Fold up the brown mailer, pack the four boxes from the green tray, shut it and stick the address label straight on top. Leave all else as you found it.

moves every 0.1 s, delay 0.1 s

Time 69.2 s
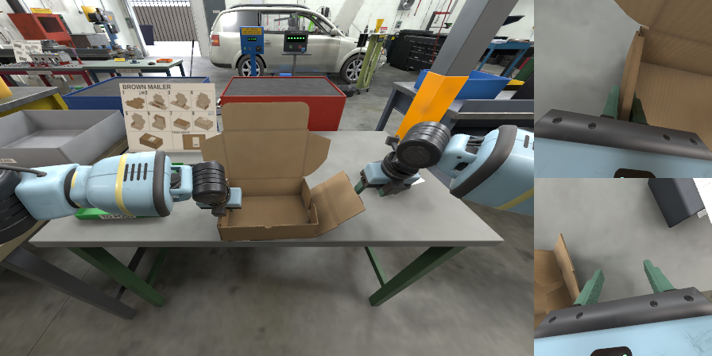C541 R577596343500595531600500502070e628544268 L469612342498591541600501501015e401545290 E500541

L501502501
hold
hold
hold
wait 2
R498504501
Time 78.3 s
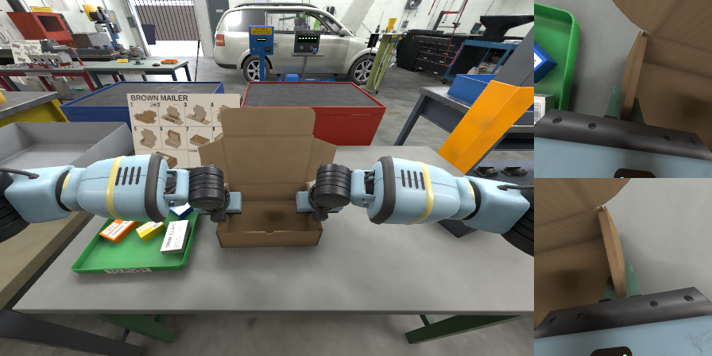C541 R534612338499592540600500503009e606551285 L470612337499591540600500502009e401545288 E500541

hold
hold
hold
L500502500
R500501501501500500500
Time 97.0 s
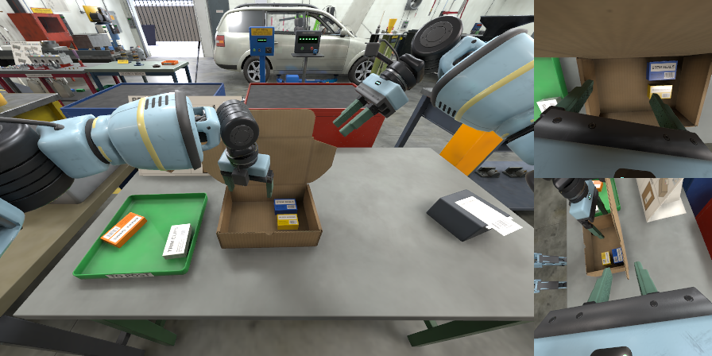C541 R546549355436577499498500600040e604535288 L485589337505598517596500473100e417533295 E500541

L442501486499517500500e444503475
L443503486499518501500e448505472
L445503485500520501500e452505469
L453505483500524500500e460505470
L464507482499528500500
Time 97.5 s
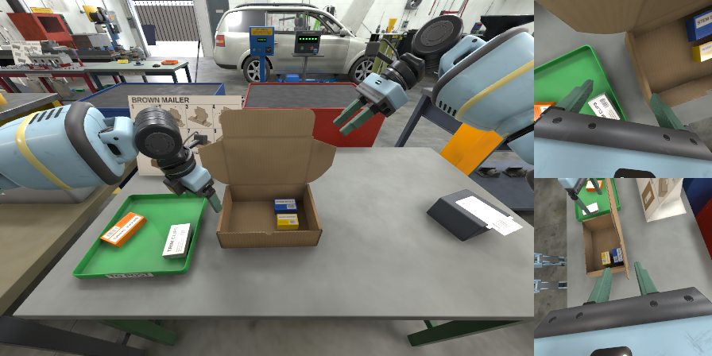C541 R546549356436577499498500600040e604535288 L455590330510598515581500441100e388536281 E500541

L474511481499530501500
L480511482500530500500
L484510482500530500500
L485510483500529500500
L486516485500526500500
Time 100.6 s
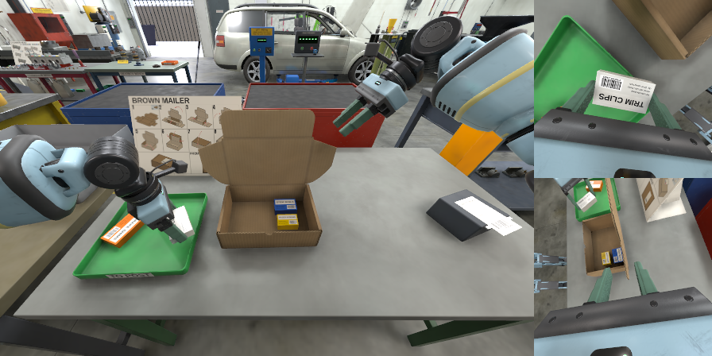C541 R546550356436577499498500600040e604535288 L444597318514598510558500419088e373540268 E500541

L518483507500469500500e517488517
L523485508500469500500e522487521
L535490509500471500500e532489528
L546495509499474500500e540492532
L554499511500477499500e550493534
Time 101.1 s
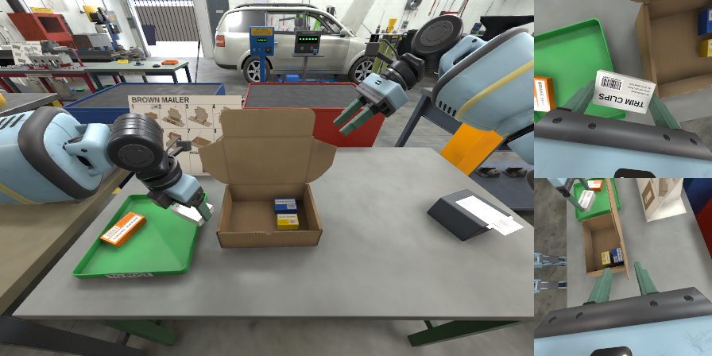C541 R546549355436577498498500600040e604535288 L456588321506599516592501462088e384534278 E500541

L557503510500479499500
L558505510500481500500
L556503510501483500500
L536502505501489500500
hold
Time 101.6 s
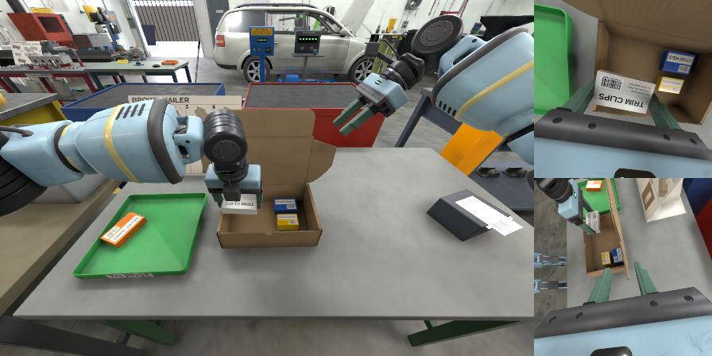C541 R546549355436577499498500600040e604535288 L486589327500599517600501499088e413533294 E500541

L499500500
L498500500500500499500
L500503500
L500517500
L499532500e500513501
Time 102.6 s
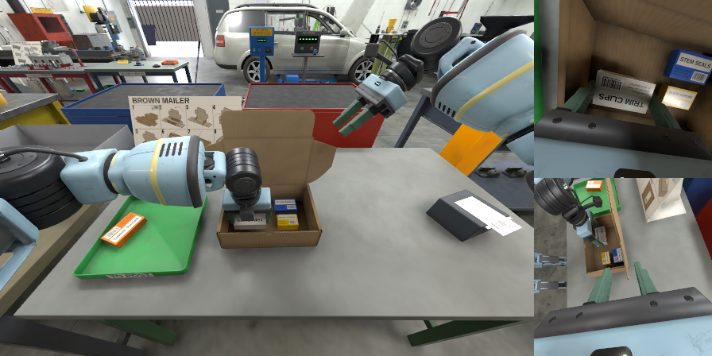C541 R546550356436577499498500600040e604535288 L488609328500598517600500503088e416543295 E500541

L500515500
L500509500
L500503500500500500510
L500502500
hold
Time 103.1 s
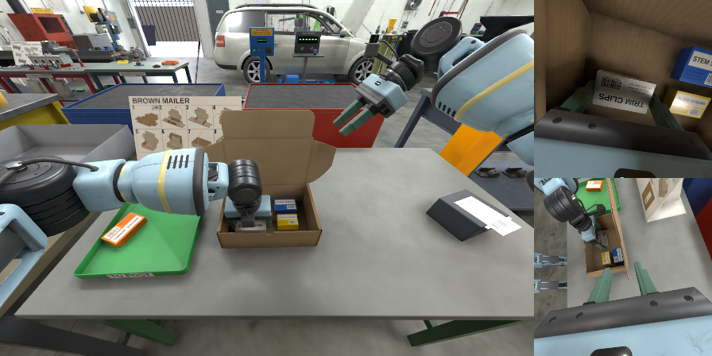C541 R546550356436577499498500600040e604535288 L488615328500599517600500503098e416547296 E500541

hold
L500495500
L500479500e498485500
L500461500e499474500
L499451500
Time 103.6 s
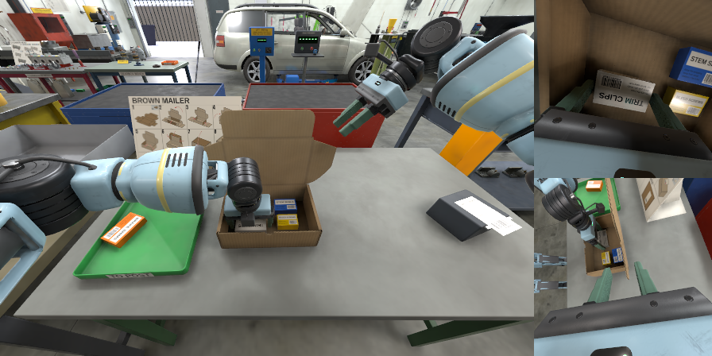C541 R546550356436577499498500600040e604535288 L488611328500598517600500503099e416545295 E500541

L495452500500498500507
L480464499499492500500
L463475499499484500500
L450488498500479500500
L445498497500477501500e461495482
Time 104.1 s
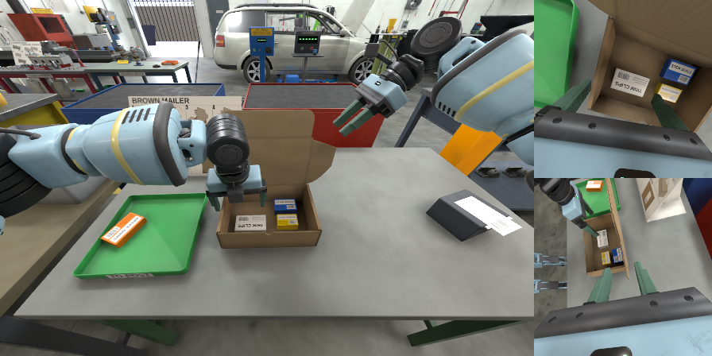C541 R546550356436577499498500600040e604535288 L480590327498599517599500515106e409534293 E500541

L442502497500476501500
L442502497500476500500
L442505497500477500500
L442507497499479500500e466503474
L443508498499480501500
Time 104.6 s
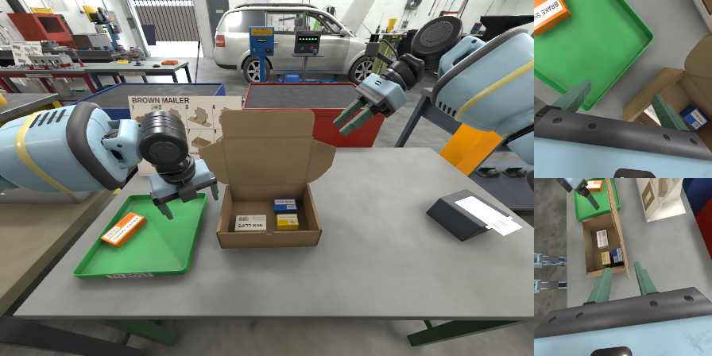C541 R546549356436577499498500600040e604535288 L449590326491598515583499556106e387534281 E500541

L442507498500480501500
L442508497500480500500
L443509497500480500500
L443509498500480500500e478504471
L444509498500481501500e482502474
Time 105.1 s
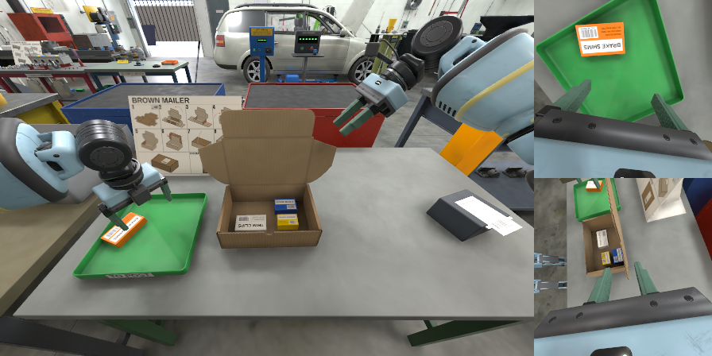C541 R546549355436577499498500600040e604535288 L419594324486599510557500582106e371538265 E500541

L451514498500484501500
L462518498500487500500
L479512500500492500500
L493505500
hold
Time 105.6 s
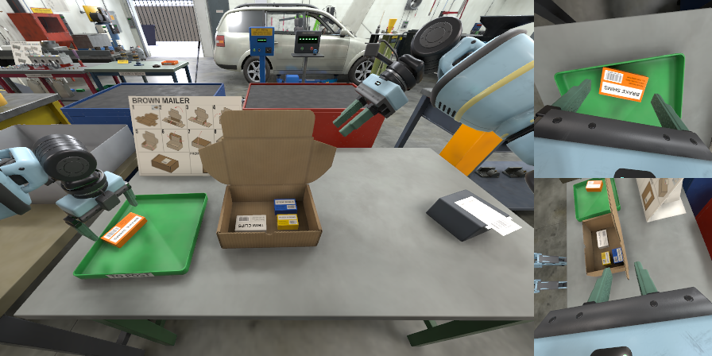C541 R546550356436577499498500600040e604535288 L396601323484599505533500594106e365540255 E500541

hold
hold
hold
L501509501
L502519501
L501524501
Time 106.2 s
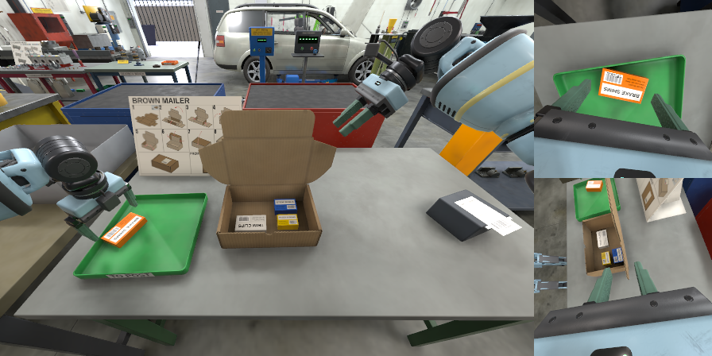C541 R546550356436577499498500600040e604535288 L396603323484599506533500594106e365541256 E500541

L501523501500500500496
L501518500
L501512500501500500496
L500506500
L500502500500500500496
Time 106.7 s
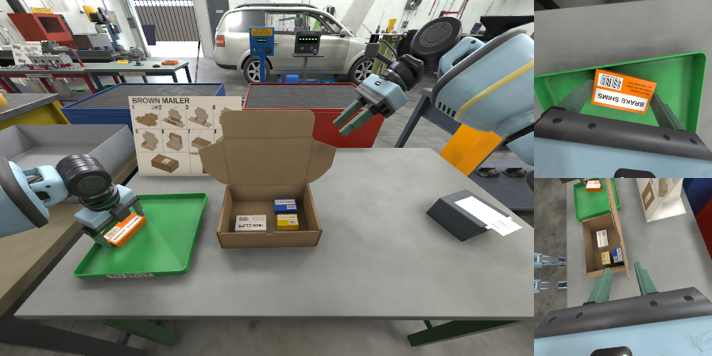C541 R546550356436577499498500600040e604535288 L397613324484598506533500595098e365545257 E500541

hold
L500500500500500500496
hold
L500497500500500500496
L502484501500501500500
L508471502500504500500e501488502
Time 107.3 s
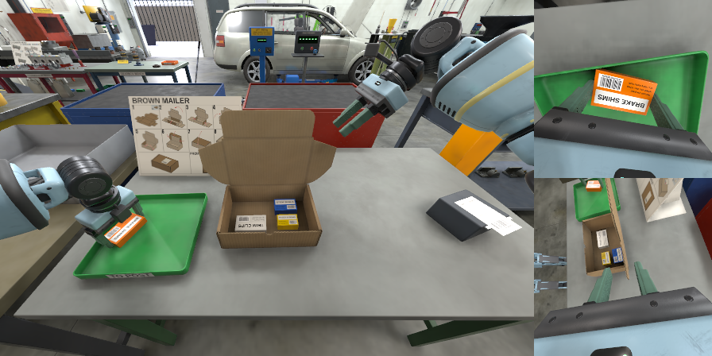C541 R546550356436577499498500600040e604535288 L397613324484598506533500595094e365545257 E500541

L525469504500511500500e506486510
L542474506500519500500e513489520
L550479507499523500500e515491522
L552482507500525500500e519491525
L552483508500525500500
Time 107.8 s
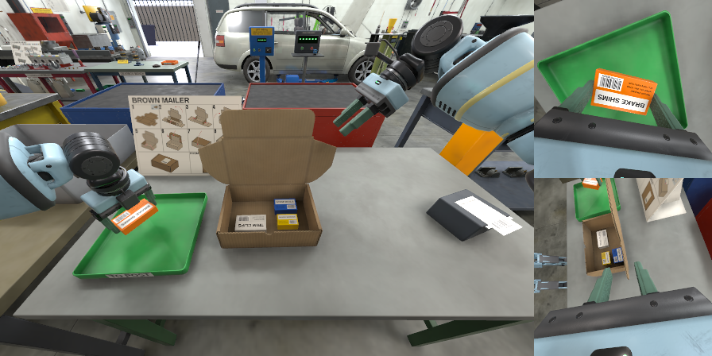C541 R546550356436577499498500600040e604535288 L412600326485598509555500584094e370539263 E500541

L552483508500524500500
L552482508500524500500
L552483508500524500500e527489525
L552487510500522499500
L554491512500520499500
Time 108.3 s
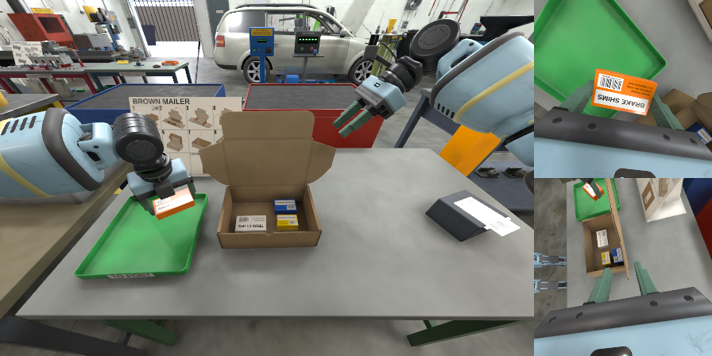C541 R546550356436577499498500600040e604535288 L440591330491598515586501551094e383535277 E500541

L554495514500517500500
L553500515500515500500e541497524
L552503515500514500500
L552503516501514500500
L552504516501514499500
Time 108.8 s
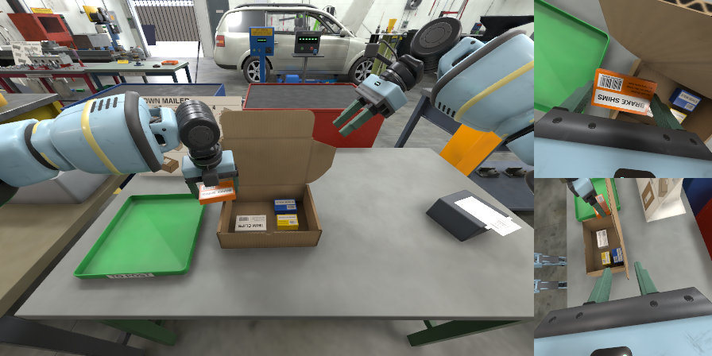C541 R546550356436577499498500600040e604535288 L469589338496599516598501521094e404533291 E500541

L550502515501513499500
L531502509500508500500
Le510498502
hold
L498499500
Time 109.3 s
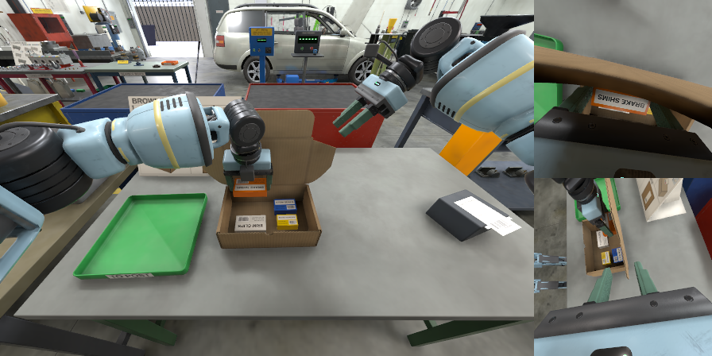C541 R546550356436577499498500600040e603535288 L488590344499599517600501503094e422535296 E500541

L500502500
L500516500
L500532500
L500541500
L500540500e502518501
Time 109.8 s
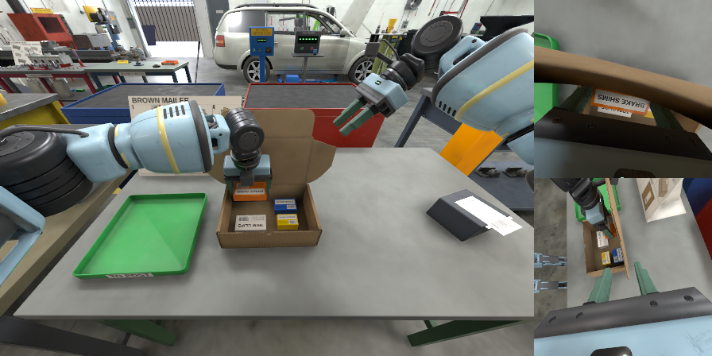C541 R546549355436577499498500600040e604535288 L488596344499599517600500503094e422538297 E500541

L500532499
L500522500
L500518500
L500515500
L500509499
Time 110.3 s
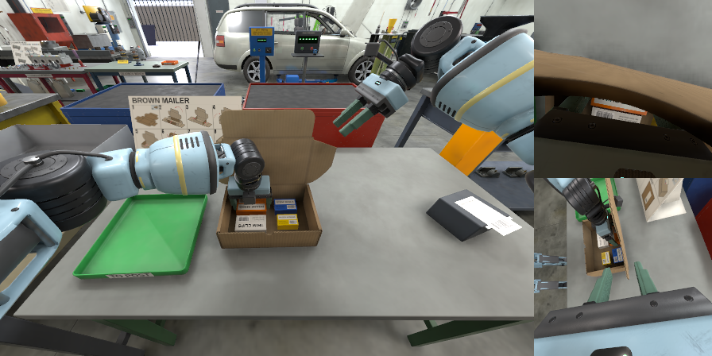C541 R546549356436577499498500600040e604535288 L488612344499599517600500503094e423546297 E500541

L500503500500500500510
hold
L499502500
hold
L500495500
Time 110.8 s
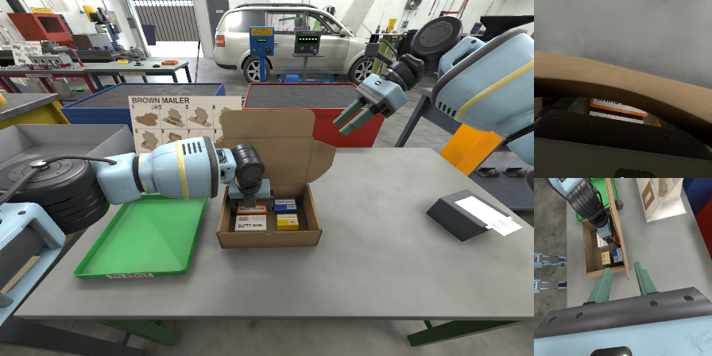C541 R546550356436577499498500600040e604535288 L488615343499599517600500503104e423547297 E500541

L500480500
L500463500
L501454499501500499500e496473499
L503453497501501498496
L507452493503502496500
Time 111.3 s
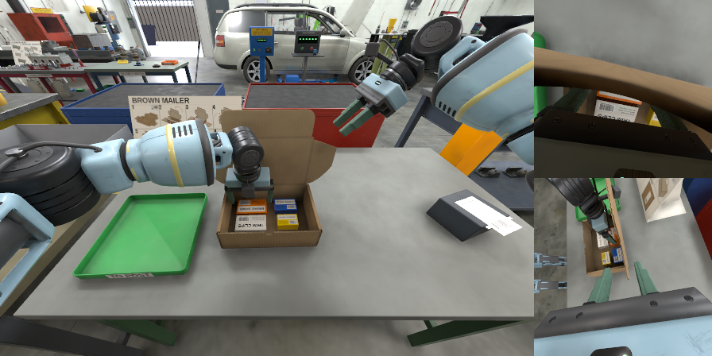C541 R546550356436577499498500600040e604535288 L488602343500598518600500503104e421540297 E500541

L511452489505502493496
L515451484506503491500
Re500501500 L519452482507504489496e487480494
L520451486508504488500e488480493
L521450493508504488496e494484495
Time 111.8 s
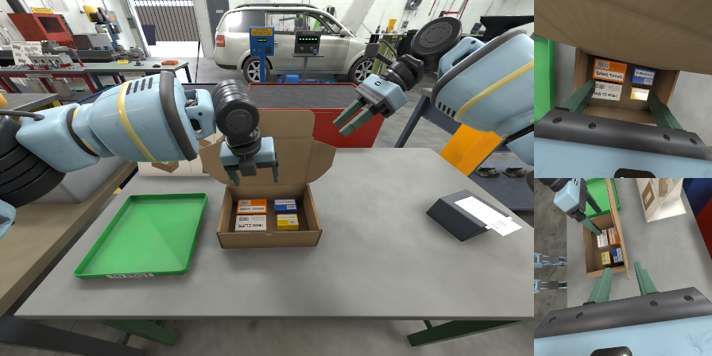C541 R546550356436577499498500600040e604535288 L495576337514595527599486497092e416529294 E500541

L520451503507504489500e500487497
R499501501 L521451511507504490496e506485498
R494507501499500500500 L520452515507503491500
R487514502498500500500 L520453517506503491496
R483518502 L520454520506503491500
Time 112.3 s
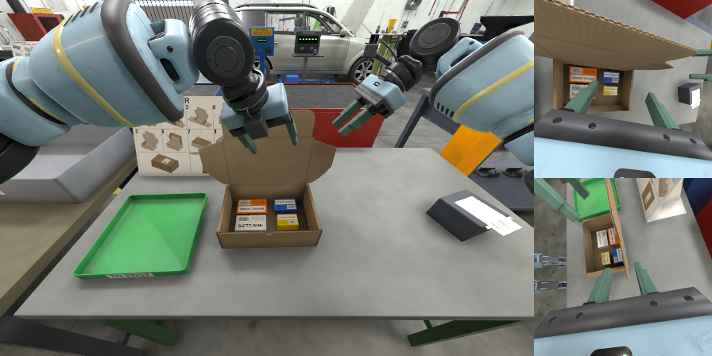C541 R545551356436577498498500600040e603536288 L505549339534586538594468487084e417521293 E500541

R484517502498500500500 L519458525506503492496
R491511501 L518472536504502495500e527492502
L516486543502501497496
L509496529501500499500
L503500511501500500496
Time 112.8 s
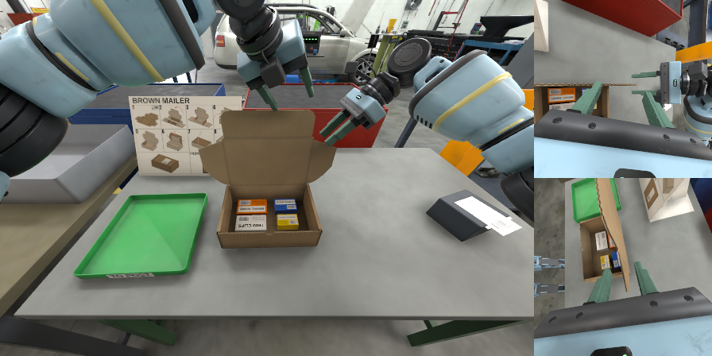C541 R539557356436577496498503600040e600539290 L515531355546578542589459481072e430517294 E500541

hold
L499501499500499500496
hold
L500500500500500500496
hold
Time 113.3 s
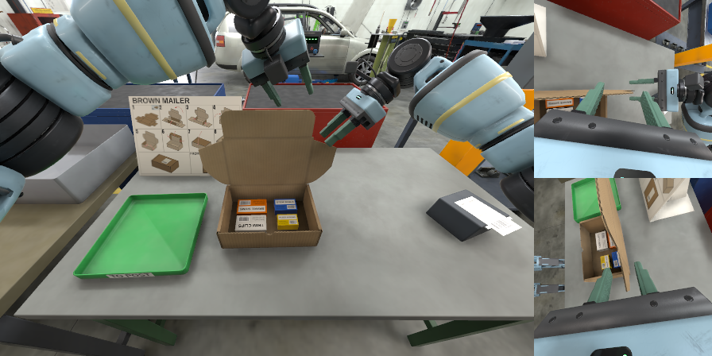C541 R539557356436577496498503600040e600539290 L516531358545578543589459481064e432517294 E500541

L500500500500500500496
hold
L500501500500500500496
L500500500
L500500500500500500496
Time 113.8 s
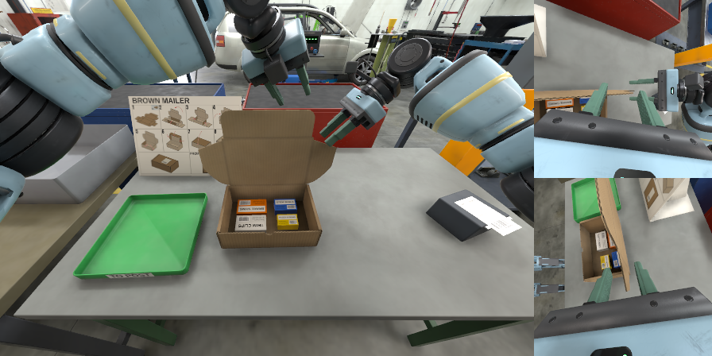C541 R539557356436577496498503600040e600539290 L516531358546578543589459481052e432517294 E500541

hold
L500500500500500500496
hold
L500500500500500500496
hold
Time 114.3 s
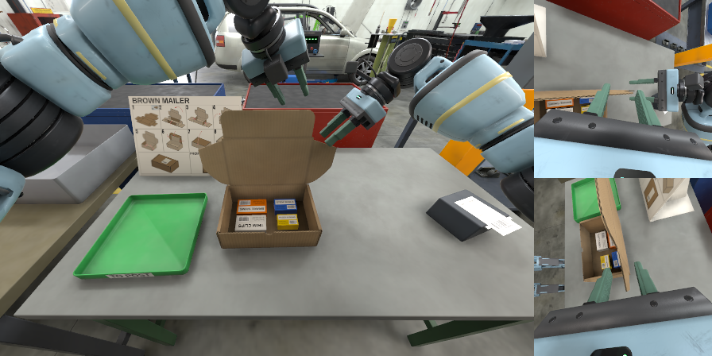C541 R539557356436577496498503600040e600539290 L516531358546578543589459481044e432517294 E500541

L500500500500500500496
hold
L500500500500500500496
hold
L500500500500500500496
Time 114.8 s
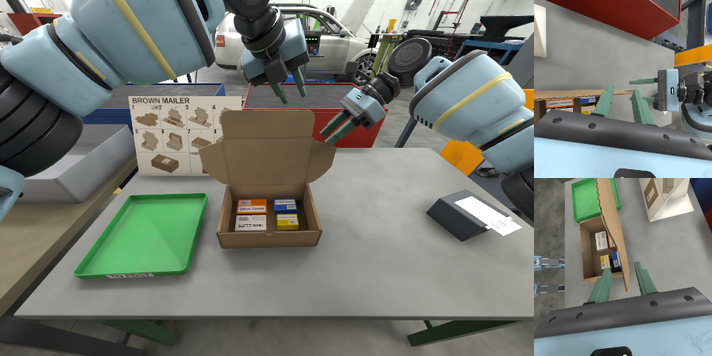C541 R539557356436577496498503600040e600539290 L516531358546578543589459481032e432517294 E500541

hold
L500500500500500500496
hold
L500500500500500500496
hold
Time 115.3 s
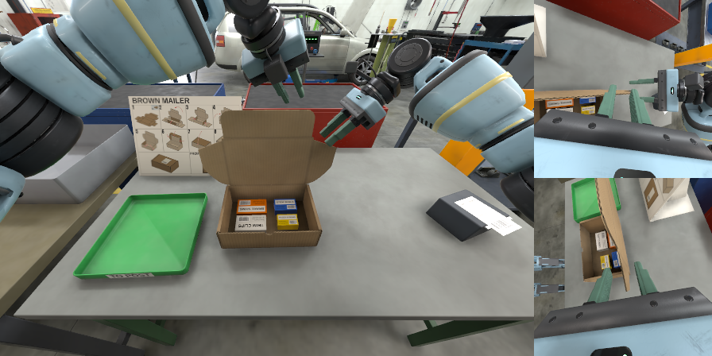C541 R539557356436577496498503600040e600539290 L516531358546578543589459481024e432517294 E500541

L500500500500500500496
hold
R496504500500500500490 L500500500500500500484
R486516499
R477527498
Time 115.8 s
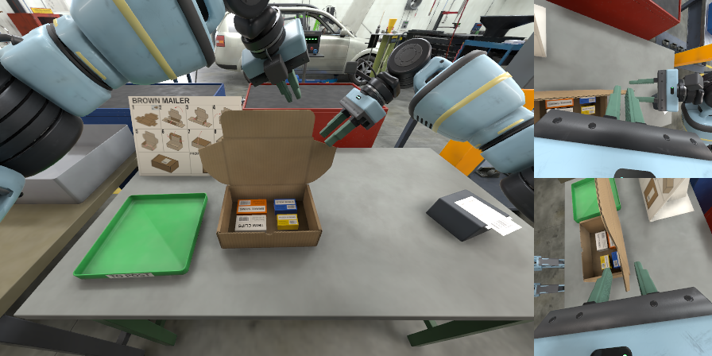C541 R539558356436577496498503600039e600540290 L516531358546578543589459481002e432517294 E500541

R474530498e495513503
R479526498499500500470
R489514499
hold
hold
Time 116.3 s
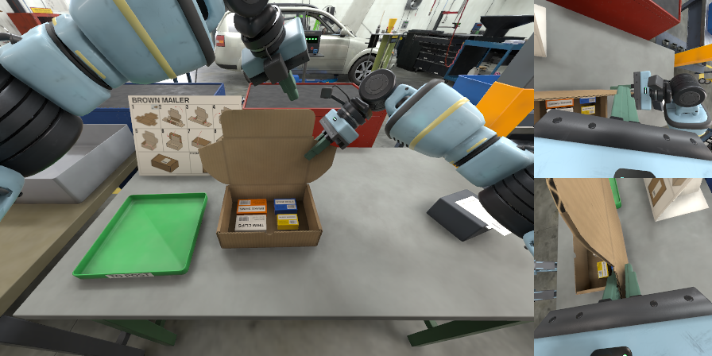C541 R528570355436577495497504600003e598545291 L516530358546578543589459481000e432517294 E500541

hold
hold
R500499499502500500500 L502504499
R500500494507500500500 L508517496
R501500490511500501500 L513527491
R501501488512500501500 L514526483
